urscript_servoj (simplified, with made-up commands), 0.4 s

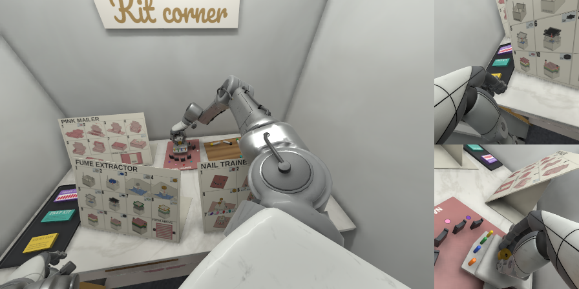R joints 76 64 -130 58 15 37 77, 711 -479 66, 1 0 -100, 71 70 0, 19, tips 16 35 134, 26 68 136, 7 72 135, -11 43 70. L joints 13 9 -34 138 -9 -114 34, 469 134 133, 0 0 -100, -100 0 0, 104, tips 9 10 133, 25 -112 135, 6 -113 135, -11 -113 131. Torso joints 794. Base. Head -53 41. Camera 107 -69 660, 45 -60 -66, -80 -61 0
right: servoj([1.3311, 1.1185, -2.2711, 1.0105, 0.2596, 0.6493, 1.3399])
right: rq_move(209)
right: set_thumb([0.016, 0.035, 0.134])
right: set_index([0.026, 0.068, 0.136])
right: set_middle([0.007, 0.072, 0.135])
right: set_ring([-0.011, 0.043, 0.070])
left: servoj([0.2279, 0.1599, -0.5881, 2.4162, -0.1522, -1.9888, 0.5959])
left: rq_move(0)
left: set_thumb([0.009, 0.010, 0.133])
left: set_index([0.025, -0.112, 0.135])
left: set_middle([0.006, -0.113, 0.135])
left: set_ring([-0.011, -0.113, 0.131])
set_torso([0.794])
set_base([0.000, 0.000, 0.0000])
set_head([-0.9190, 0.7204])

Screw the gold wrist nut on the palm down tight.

right: servoj([1.3465, 1.1970, -2.2108, 1.2232, 0.2027, 0.2808, 1.6315])
right: rq_move(248)
right: set_thumb([0.017, 0.045, 0.131])
right: set_index([0.024, 0.060, 0.134])
right: set_middle([0.007, 0.068, 0.133])
right: set_ring([-0.011, 0.043, 0.065])
set_base([0.000, 0.000, 0.0003])
set_head([-0.9168, 0.7211])
